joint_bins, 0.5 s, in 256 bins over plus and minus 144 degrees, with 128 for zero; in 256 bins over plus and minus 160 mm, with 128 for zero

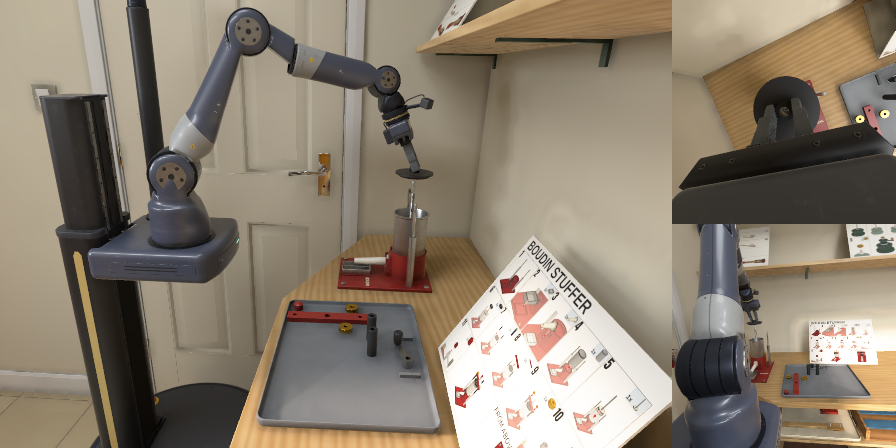R joints -14 36 66 -10 55 -156, 649 113 319, 41 -5 -91, -11 -99 0, 24. Torso joints 555. Base. Camera 507 -1006 546, -5 94 -33, 100 6 2

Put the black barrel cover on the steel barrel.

128 129 129 128 126 128 2 128 128 128 128
